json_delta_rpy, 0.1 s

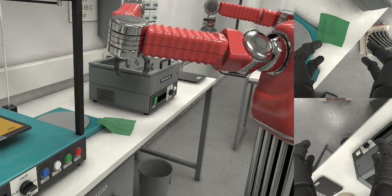R 535 98 1101, 0 0 -100, 0 100 0, 126, tips 18 -74 147, 18 74 147, -18 74 147, -18 -74 147. L 391 495 1081, 0 0 -100, -17 -99 0, 90, tips 18 55 147, 18 -50 147, -18 -50 147, -18 50 147. Camera -640 769 1349, 90 -30 -33, -30 -95 6

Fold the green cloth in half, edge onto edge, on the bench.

{"left": {"position": {"x": -0.3, "y": 0.6, "z": -9.8}, "rotation": {"roll": 0.0, "pitch": 0.1, "yaw": -1.3}, "grip": 0.59, "thumb": {"thumb_x": 0.0, "thumb_y": -2.4, "thumb_z": 0.0}, "index": {"index_x": 0.0, "index_y": 3.2, "index_z": 0.0}, "middle": {"middle_x": 0.0, "middle_y": 3.2, "middle_z": 0.0}, "ring": {"ring_x": 0.0, "ring_y": -3.1, "ring_z": 0.0}}}
